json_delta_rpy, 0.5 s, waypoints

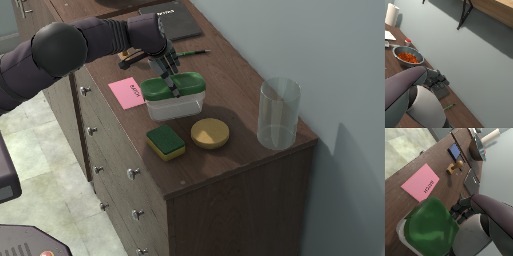R 641 -70 89, 35 -23 -91, 17 97 -18, 92, tips 16 -9 140, 20 97 141, 4 98 141, -12 93 136, -27 94 121. L 471 159 326, 74 -56 -38, -57 -82 9, 114, tips 15 24 137, 21 -109 141, 4 -109 141, -13 -110 136, -28 -111 118. Camera 114 -1299 1147, 32 67 -67, 90 -44 -1

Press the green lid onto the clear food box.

{"right": {"position": {"x": 0.1, "y": -9.1, "z": -10.0}, "rotation": {"roll": 2.1, "pitch": -0.6, "yaw": 0.0}, "grip": 0.68, "thumb": {"thumb_x": 0.2, "thumb_y": 32.0, "thumb_z": 1.0}, "index": {"index_x": -0.5, "index_y": -21.0, "index_z": -0.1}, "middle": {"middle_x": 0.2, "middle_y": -12.8, "middle_z": -1.0}, "ring": {"ring_x": 0.0, "ring_y": -0.1, "ring_z": 0.0}, "little": {"little_x": -0.1, "little_y": -0.7, "little_z": -0.1}}, "left": {"position": {"x": 0.3, "y": 1.0, "z": 0.2}, "rotation": {"roll": 0.0, "pitch": -0.1, "yaw": 0.0}}}
